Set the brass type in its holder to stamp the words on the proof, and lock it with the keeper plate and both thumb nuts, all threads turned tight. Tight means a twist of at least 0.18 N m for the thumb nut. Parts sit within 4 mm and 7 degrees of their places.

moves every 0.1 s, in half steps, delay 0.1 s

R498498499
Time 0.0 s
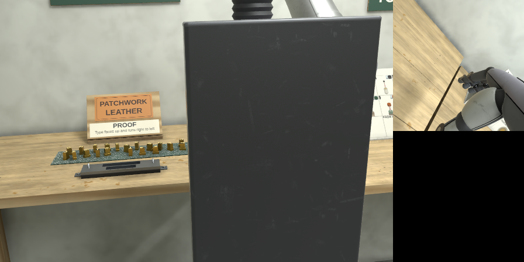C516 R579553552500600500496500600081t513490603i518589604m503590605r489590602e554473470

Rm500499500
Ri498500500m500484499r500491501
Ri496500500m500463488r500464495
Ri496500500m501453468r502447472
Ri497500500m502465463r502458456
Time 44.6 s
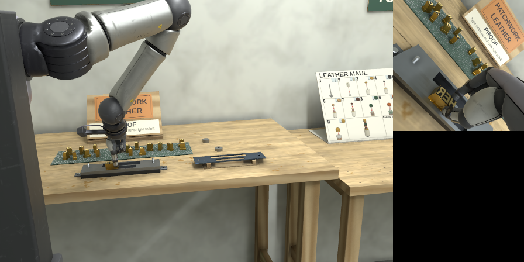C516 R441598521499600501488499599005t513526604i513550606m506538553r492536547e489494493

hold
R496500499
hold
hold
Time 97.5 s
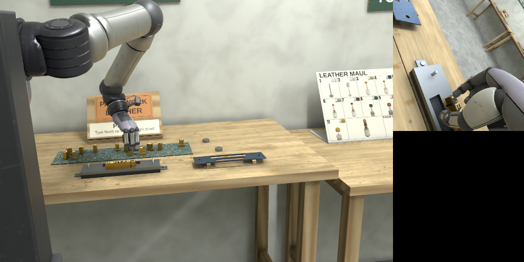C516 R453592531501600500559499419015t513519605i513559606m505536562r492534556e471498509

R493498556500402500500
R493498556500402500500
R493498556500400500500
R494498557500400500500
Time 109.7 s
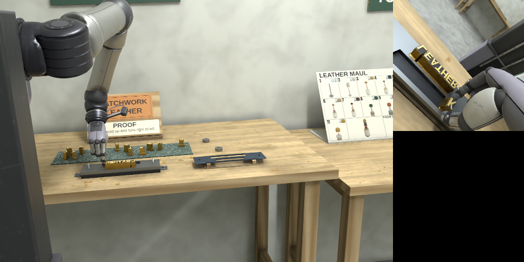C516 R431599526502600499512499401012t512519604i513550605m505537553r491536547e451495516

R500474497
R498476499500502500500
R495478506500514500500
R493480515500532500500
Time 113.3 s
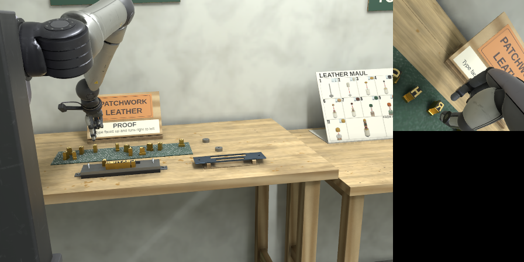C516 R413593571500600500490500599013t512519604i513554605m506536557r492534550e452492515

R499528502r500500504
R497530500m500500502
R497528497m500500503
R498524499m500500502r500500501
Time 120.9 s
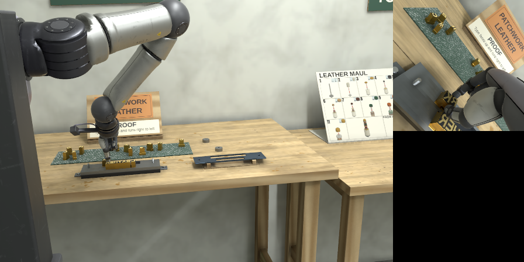C516 R434598526499600502484498599005t512529603i512557606m506538553r492536547e488499496

Rt500499500i500502499
hold
Ri500501500
hold
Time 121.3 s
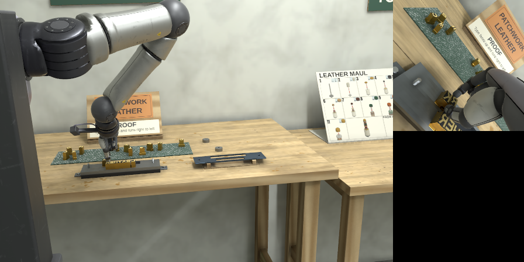C516 R434598526499600502484498599007t512529603i512559606m506538553r492536547e488499496

Rt500499500
hold
Rt501500500
hold
R498500499
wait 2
R498498499
R498494499
R498484499
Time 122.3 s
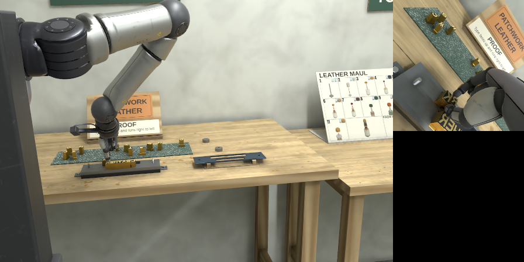C516 R434598526499600502484498599006t512530603i512559606m506538553r492536547e488499496

R498476499
R498474499
R500478503500502500500
R513480513500514500500i502501500
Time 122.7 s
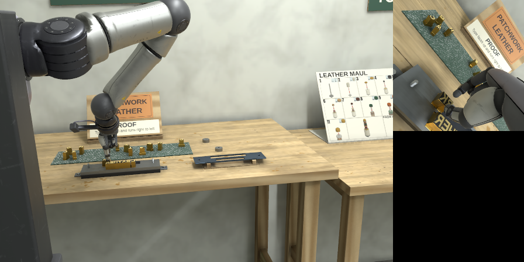C516 R434596526499600502484498599007t513529603i512559606m506538553r492536547e489497494

R530482530498530499500i502502500
R554486554498550499500e504490493
R574490574498568499500i502501500
R585496585500580500500
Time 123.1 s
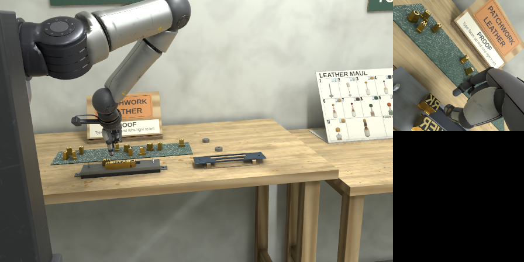C516 R438593530500600501497499600007t513529603i514561606m506538553r492536547e489494493

R592498590500586500500
R593498592500586500500i502500500
R593498592500586500500
R593496592500586500500e471510533
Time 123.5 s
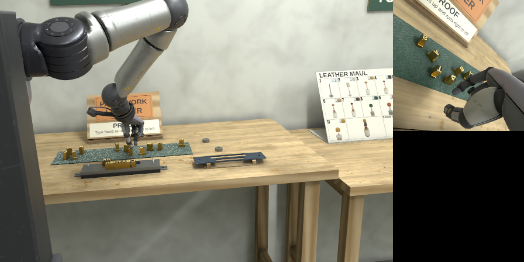C516 R453593544500600501541499591007t513529603i516561606m506538553r492536547e487494495

R593498592500586500500e467518537
R593498592500588500500e460526542
R592498590500588500500e454536547
R592498590500588500500
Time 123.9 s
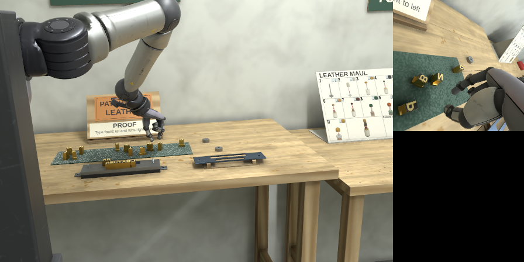C516 R470593561500600500583500556007t513529603i517561606m506538553r492536547e480497503

R590496589500584500500
R577498576500572500500
R560500559500558500500
R536500535503536500500
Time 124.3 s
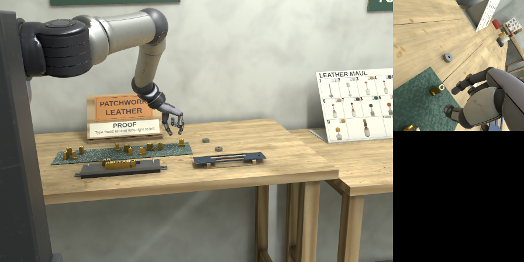C516 R483593574500600499598500519007t513529603i517561606m506538553r492536547e473504509

hold
R506496505
R503496500501502498500
hold
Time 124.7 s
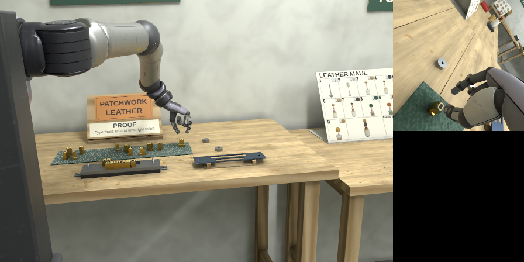C516 R488593578500600500600500504007t513529603i517561606m506538553r492536547e468510512

hold
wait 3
R500494497
hold
hold
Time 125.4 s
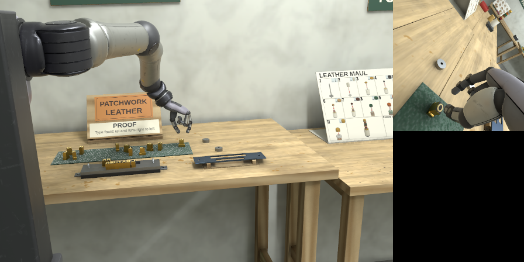C516 R488593579500600500600500503007t513529603i517561606m506538553r492536547e468511512

hold
R497498497
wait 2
R497504497500496500500t500490502i496498500m500499509r500498508
R497512497500494500500
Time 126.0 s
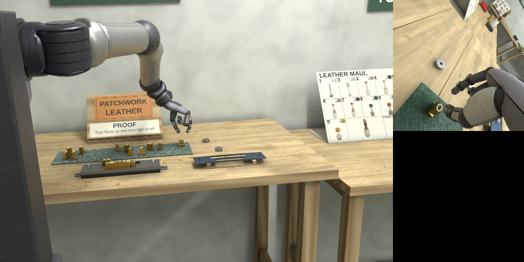C516 R488593578500600500600500503008t513529603i517561606m506537553r492536548e468510512

R498522496500494500500t500492501
R498528496500496500500
R498530496i499500500
R497530497
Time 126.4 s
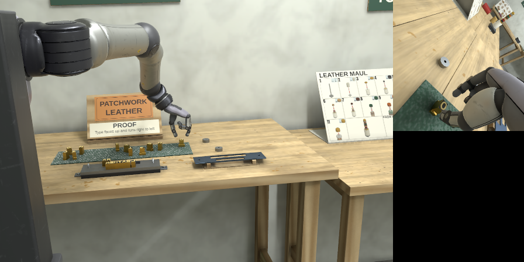C516 R488596578500600500600500506016t512520605i513559606m506536562r492534555e468512512

R498524499
R498518499
hold
hold
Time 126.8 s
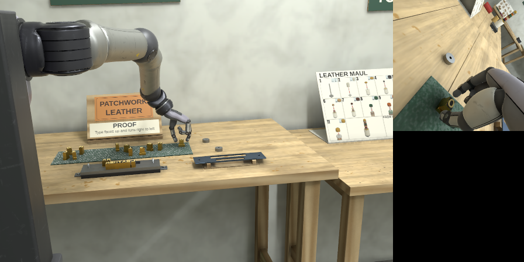C516 R488601578500600500600500506016t512520605i513559606m506536562r492534555e466515513

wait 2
Rt500505500i500494500
hold
Rt500505500i500493500
Rt500505500i501493500
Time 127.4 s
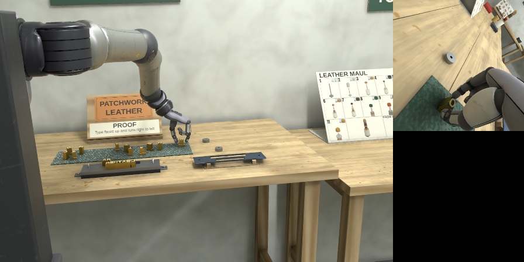C516 R488601578500600500600500506010t513523605i513555606m506536562r492534555e466516513

Rt500504500i501493500
Rt500501500
Rt501505499i501494498
Rt501509497i502490496m500500498r500500498
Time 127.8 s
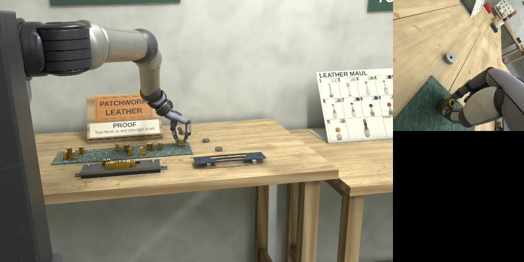C516 R488601578500600500600500506006t513525605i513551607m506537562r492534555e466516513

Rt501513496i502488495m500500497
Rr500500497
Rt501513496i501488496m500500497
Ri502488496r500500498
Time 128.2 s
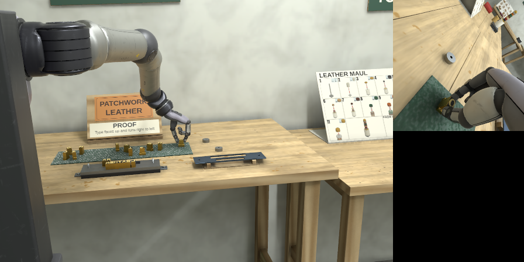C516 R488601578500600500600500506005t513526605i513549606m506537559r492534552e466516513

Rm500500497r500500498
hold
Rm500500497r500500498
hold
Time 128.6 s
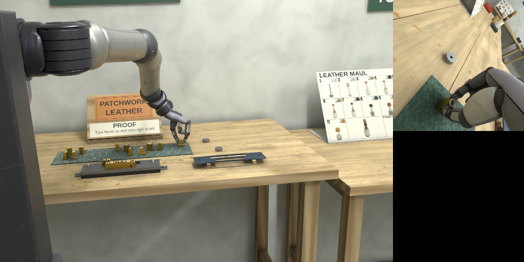C516 R488601578500600500600500506004t513526604i514550606m506537556r492534550e466516513

Rm500500498r500501498
hold
R498490499
R498474499m500501499r500501499
R498456499
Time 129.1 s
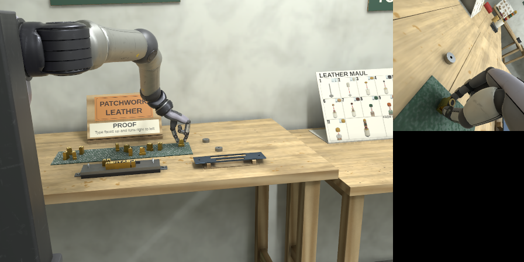C516 R488600578500600500600500506004t513526604i514550606m506537554r492535548e467515512

R500446497
R490448490500492500500
R476458473500478500500
R451472449500456500500
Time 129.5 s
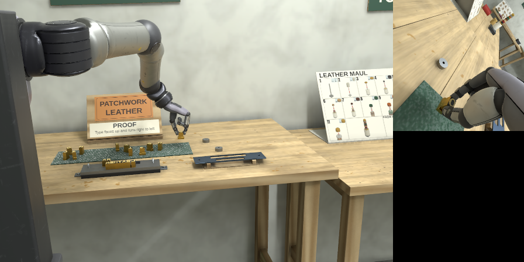C516 R487593578500600500600500508005t513526604i514550606m506538553r492536547e469510512

R428484423500432500500
R408492404500416500500
R397496392499406502500
R392498389499402502500t502512496
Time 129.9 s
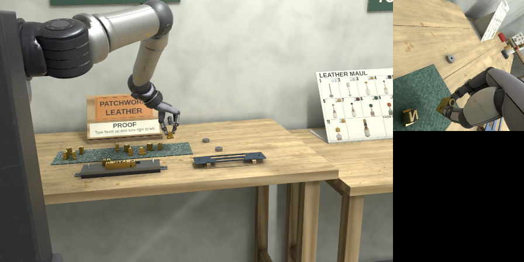C516 R477590567501600500590499543005t513526604i514550606m506538553r492536547e478498505

R391500387499402502500e557476440
R389500389499402502500e550486445
R391500390499402502500e547496448
R391498390499400502500e535498457
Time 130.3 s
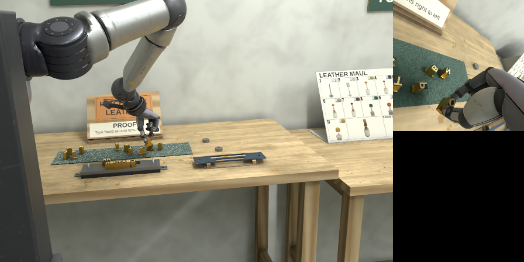C516 R460591549501600500555499584005t513526604i514550606m506538553r492536547e486493496

R392498391499400502500e532498461
R400498401499410502500e519502474
R418502417500424500500e513504485
R442502442500448500500e505506494
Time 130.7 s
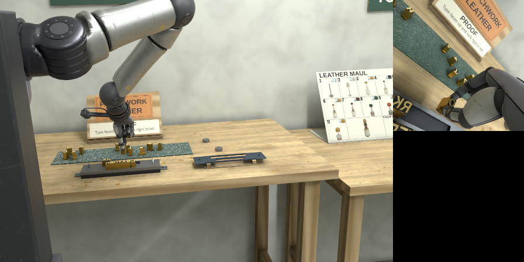C516 R444590532500600500504500600005t513526604i514550606m506538553r492536547e492493490

R468502466500470500500
hold
R494500495
hold
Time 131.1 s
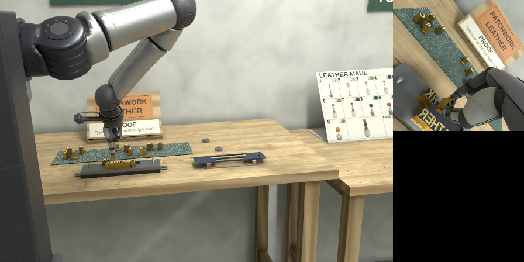C516 R438591527501600500487500599005t513526604i514550606m506538553r492536547e492493489

hold
R499508504494504501500
R499518507490506500500
R499524507486506499500
R499526507486504499500t503512497
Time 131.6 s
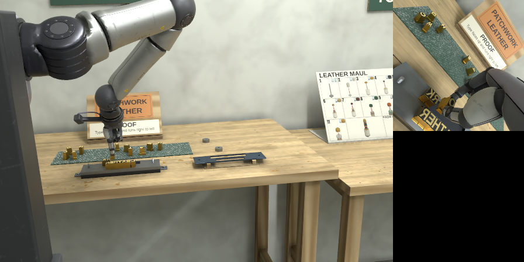C516 R438592527500600498488502599005t513526604i514550606m506538553r492536547e491493490

R497520503
R499514502
R497510500
R497508500
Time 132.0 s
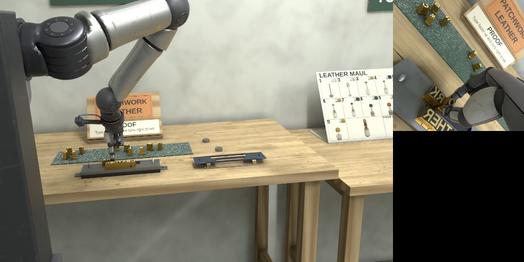C516 R438596528501600492490508599005t515526605i514550606m506538553r492536547e488493494

R497506503
R497504503
R499504502506500499500
R498504496512500502500
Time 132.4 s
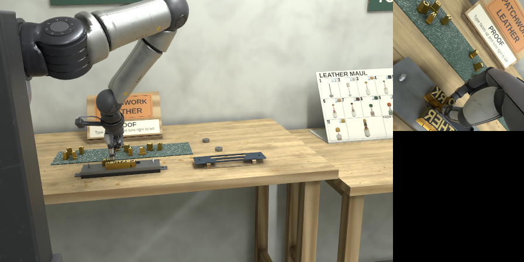C516 R438597528501600492490508599005t515526605i514550606m506538553r492536547e488494495

R496504492517500501500t500512496
R495506491519500502500
R494504492
R492504494
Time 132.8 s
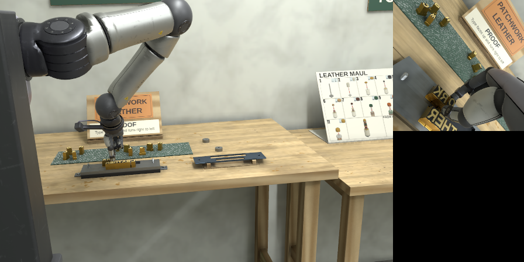C516 R438598527500600499490501599005t514526604i514550606m506538553r492536547e490498493

hold
hold
hold
hold
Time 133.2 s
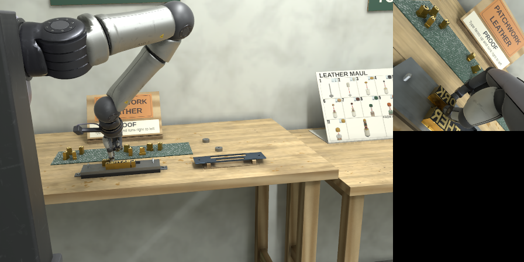C516 R437598527499600502490498599004t513527604i514550606m506538553r492536547e491500493

Rt500499500i499502500
Rt500499500
Rt501500500i499502500
Rt501500500i499502500
Ri500502500
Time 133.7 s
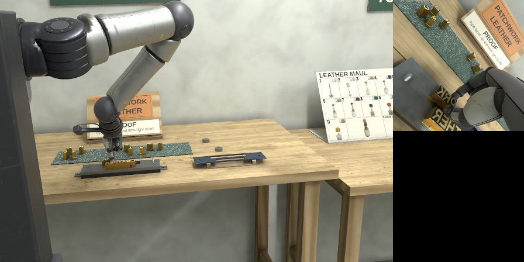C516 R437599527499600502489498599005t512528604i513554606m506538553r492536547e491500493

Ri500502500
Ri500502500
Ri500502500
hold
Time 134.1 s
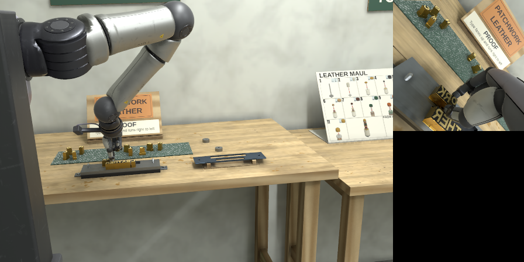C516 R437599527499600502489498599006t512529603i512557606m506538553r492536547e491500493

Rt500499500
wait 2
R498496499t501500500
R498492499
R498484499
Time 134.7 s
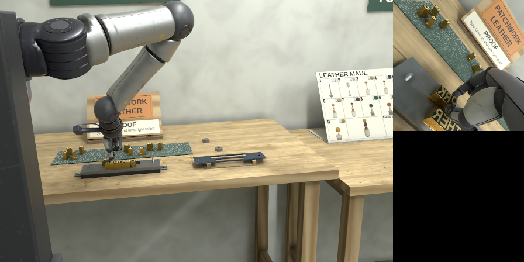C516 R437598527499600502489498599006t512529603i512558606m506538553r492536547e491500493

R498476499e511490483
R498474499
R496478502
R481480513500496500500i502502500
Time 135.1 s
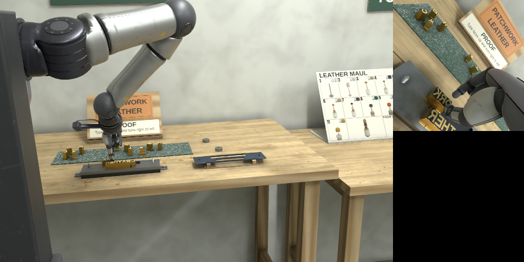C516 R437595527499600502489498599006t513529603i512558606m506538553r492536547e492499491

R460480530500492500500
R431484552498486499500i502502500
R406492571498480499500i502502500
R389496582498476499500i502502500
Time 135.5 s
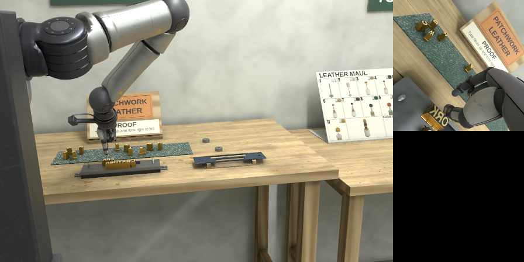C516 R431593532500600502485498599007t513529603i515560606m506538553r492536547e488495495

R381498586498476499500i502502500
R381498586498476499500i502502500e386494567
R383498583499476502500e392494554
R398500571499478502500e405500541
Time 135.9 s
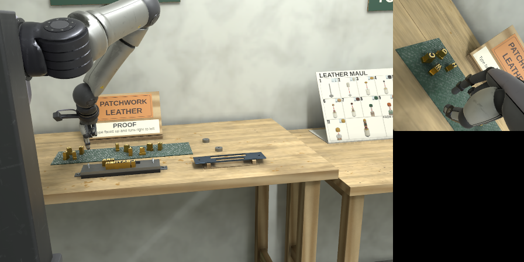C516 R413593546501600500472500596009t513529603i517562607m506538553r492536547e470492508

R418500557500482500500e422502529
R448500535500490500500e450502516
R473498517
hold
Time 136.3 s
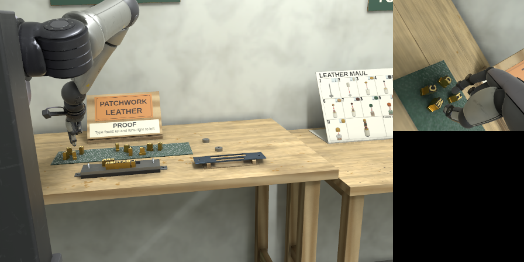C516 R400593555501600499463501593009t513529603i518563607m506538553r492536547e456492514

hold
hold
hold
R498506499t499491501i495496499m499499509r500498508
R500514500
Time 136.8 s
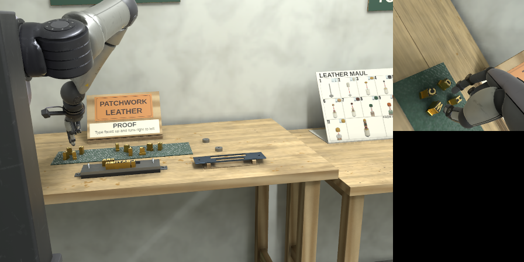C516 R400593555500600500463500593009t513529603i517563606m506538553r492536548e455492514

R500524500
R498530499
R498530499
R498530499
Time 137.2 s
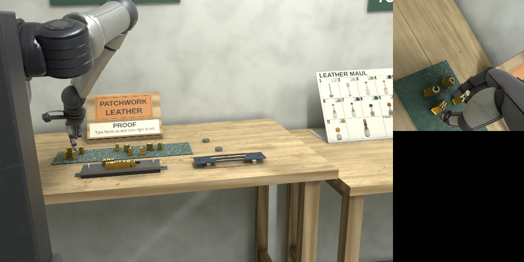C516 R400597555500600500463500593015t512520604i513560606m505537562r492534555e454495515

R498524499
R498520499
hold
hold
